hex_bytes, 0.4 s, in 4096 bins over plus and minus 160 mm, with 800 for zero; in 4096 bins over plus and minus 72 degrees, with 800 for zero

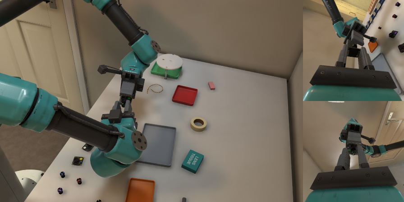R -70 586 610, 9 0 100, -97 20 9, 24. L -65 582 653, -11 0 -99, -14 99 1, 31. Camera 765, 2 67 74, 100 -3 0

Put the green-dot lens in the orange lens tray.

8007FC8048017F6D0CBFA82380C7FF800804D0AFFF
